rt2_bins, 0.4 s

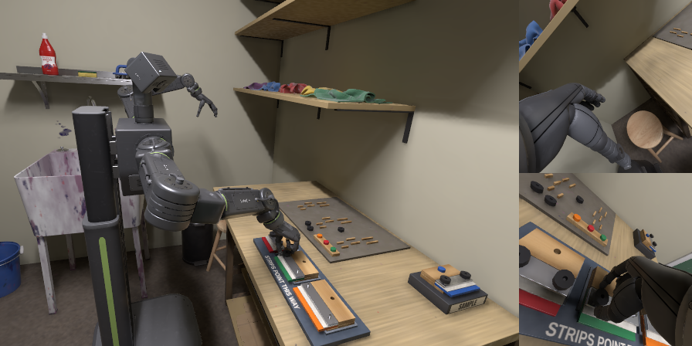R 433 -418 55, 0 0 -100, 95 -31 0, 16, tips 7 19 104, 17 58 106, 6 38 59, -8 35 52, -19 34 47. L 378 448 372, 0 0 -100, -100 0 0, 81, tips 13 10 103, 18 -89 104, 3 -90 105, -11 -90 102, -24 -88 86. Base. Camera 27 -1065 559, 39 87 -31, 92 -40 6

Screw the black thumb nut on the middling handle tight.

0 128 128 128 128 128 128 255 130 139 127 126 116 126 128 128 128 128 128 128 128 128 128 128 128 128 128 128 128 0 128 128 128 128 128 128 128 128 128 128 128 128 128 128 128 128 128 128
